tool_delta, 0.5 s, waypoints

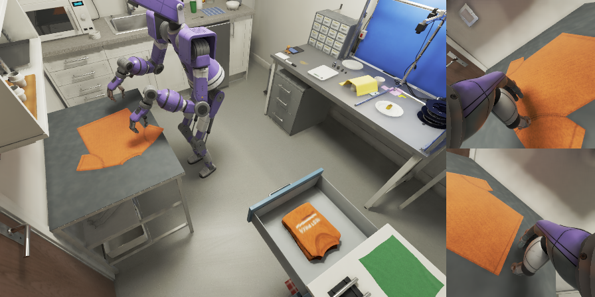R -675 877 1218, -3 100 -2, -79 -4 -61, 38, tips 15 21 124, 21 73 125, 4 73 125, -13 73 122. L -472 886 953, -1 100 -1, 78 1 62, 45, tips 15 -17 124, 21 -76 125, 4 -77 125, -12 -77 122. Base. Camera 973, 0 75 66, 100 0 0

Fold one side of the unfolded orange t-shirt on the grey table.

R535496558500500498499t500500500i500500501m500500500r500500500 L524564549502500500498t500499500i500501500m500502501r500501500 B500500500
